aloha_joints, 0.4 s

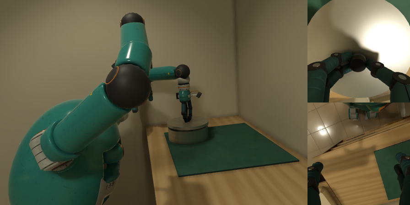R joints 142 50 -48 107 -47 115 -164, 299 -54 312, 0 0 -100, 0 100 0, 126, tips 0 -75 146, 12 74 147, -12 74 147. L joints 110 118 -72 119 -70 92 -69, 379 426 111, 1 0 -100, -13 -99 0, 19, tips 0 19 145, 12 -19 147, -12 -17 146. Torso joints 378. Base. Camera 531 -819 476, -24 95 -21, 97 22 -10
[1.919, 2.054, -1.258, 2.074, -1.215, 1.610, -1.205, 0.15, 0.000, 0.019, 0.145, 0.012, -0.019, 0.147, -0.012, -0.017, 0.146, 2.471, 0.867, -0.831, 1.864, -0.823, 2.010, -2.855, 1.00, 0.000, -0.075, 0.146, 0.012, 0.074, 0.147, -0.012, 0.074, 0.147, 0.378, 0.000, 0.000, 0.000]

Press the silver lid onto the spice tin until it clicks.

[1.902, 2.061, -1.267, 2.099, -1.241, 1.585, -1.196, 0.04, 0.000, -0.007, 0.132, 0.012, 0.003, 0.138, -0.012, 0.003, 0.137, 2.471, 0.867, -0.831, 1.864, -0.823, 2.010, -2.855, 1.00, 0.000, -0.075, 0.146, 0.012, 0.074, 0.147, -0.012, 0.074, 0.147, 0.378, 0.000, 0.000, 0.000]
